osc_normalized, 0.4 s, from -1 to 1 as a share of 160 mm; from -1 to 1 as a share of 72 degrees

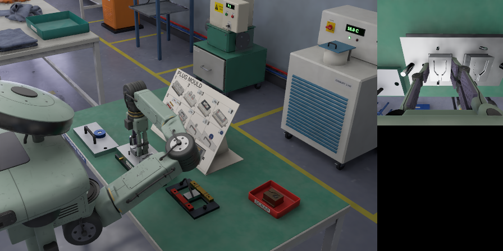R 585 320 72, 0 0 -100, 0 -100 0, 44. Base. Camera -32 -950 984, 48 72 -50, 83 -56 0

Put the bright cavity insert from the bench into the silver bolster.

[0.005, -0.004, -0.025, 0.000, 0.000, 0.000, 0.04, 0.000, 0.000, 0.000]
